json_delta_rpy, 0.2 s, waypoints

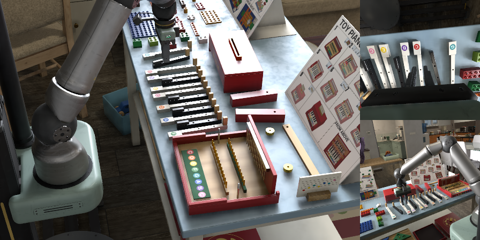R 411 379 63, 0 0 -100, 0 100 0, 18. Base. Camera 122 -1170 1059, 17 76 -63, 98 -22 -1

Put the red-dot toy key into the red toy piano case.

{"arm": {"position": {"x": 1.0, "y": -0.2, "z": -13.0}, "rotation": {"roll": 0.0, "pitch": 0.0, "yaw": 0.5}}, "base": {"forward": 0.0, "left": 0.1, "turn_left": 0.0}}
